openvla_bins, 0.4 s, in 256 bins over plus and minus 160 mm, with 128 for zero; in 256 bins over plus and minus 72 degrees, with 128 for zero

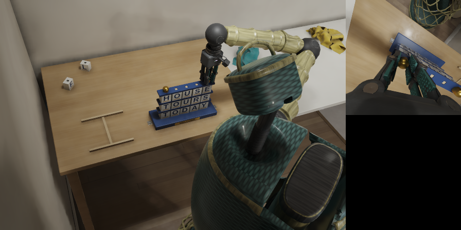R 156 -168 1453, -7 67 74, -81 39 -43, 24. Base. Camera 1178, 6 -66 -75

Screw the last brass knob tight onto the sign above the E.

128 128 128 123 180 187 31 128 128 128
